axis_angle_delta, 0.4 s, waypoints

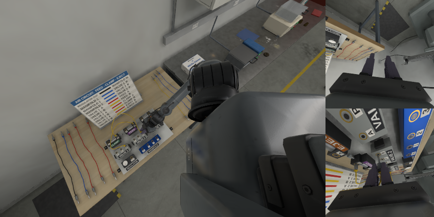R 322 -231 99, 56 29 -78, -45 89 1, 13. L 301 277 216, 68 -1 -73, 18 97 16, 31. Base. Head -87 67. Camera 163 -58 965, 2 -39 -92, -100 -5 0

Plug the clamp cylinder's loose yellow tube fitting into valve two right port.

right position: 0.0 0.1 -0.6; gripper: 0.0
left position: 0.0 0.0 0.0
base: 0.0 0.0 0.0
